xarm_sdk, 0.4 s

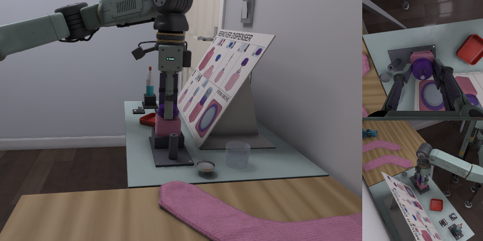R 643 -238 97, 0 0 -100, 57 82 0, 49. Camera 233 -787 293, 60 73 -31, 78 -62 4
arm.set_servo_cartesian([643.2, -237.6, 97.1, -179.9, -0.1, 145.1])
arm.set_gripper_position(344)

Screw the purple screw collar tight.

arm.set_servo_cartesian([643.1, -237.5, 97.1, -179.9, -0.1, 143.1])
arm.set_gripper_position(431)
